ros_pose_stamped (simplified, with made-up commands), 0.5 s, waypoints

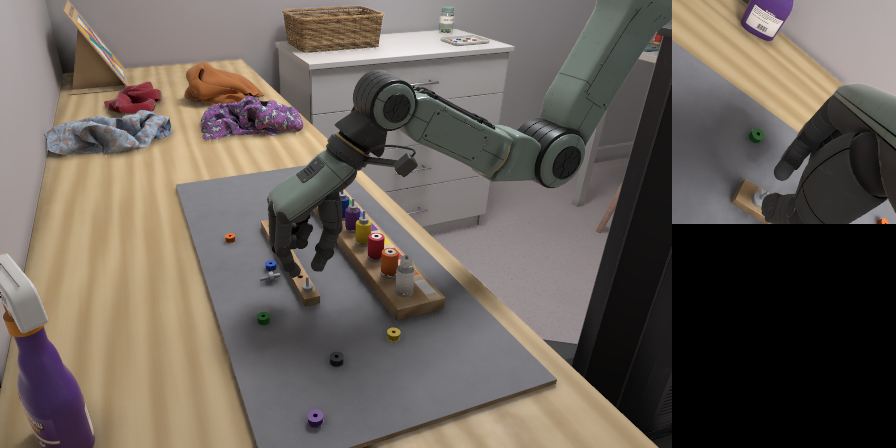R 703 82 68, 2 0 -100, 100 6 2, 6, tips 20 38 148, 21 74 150, 7 52 90, -13 48 80. Camera 867 746 512, -26 -83 -48, -95 30 0
pose: {position: {x: 0.7027, y: 0.0822, z: 0.0679}, orientation: {x: 0.686, y: 0.728, z: 0.005, w: 0.006}}
gripper: {position: 0.0059}
thumb: {thumb_x: 0.0195, thumb_y: 0.0382, thumb_z: 0.1483}
index: {index_x: 0.0212, index_y: 0.0741, index_z: 0.1499}
middle: {middle_x: 0.0075, middle_y: 0.0524, middle_z: 0.0898}
ring: {ring_x: -0.0134, ring_y: 0.0481, ring_z: 0.0797}

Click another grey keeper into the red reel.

pose: {position: {x: 0.7023, y: 0.0811, z: 0.0461}, orientation: {x: 0.686, y: 0.728, z: 0.005, w: 0.006}}
gripper: {position: 0.0004}
thumb: {thumb_x: 0.0196, thumb_y: 0.0436, thumb_z: 0.1483}
index: {index_x: 0.0218, index_y: 0.0682, index_z: 0.1500}
middle: {middle_x: 0.0074, middle_y: 0.0522, middle_z: 0.0897}
ring: {ring_x: -0.0134, ring_y: 0.0481, ring_z: 0.0798}
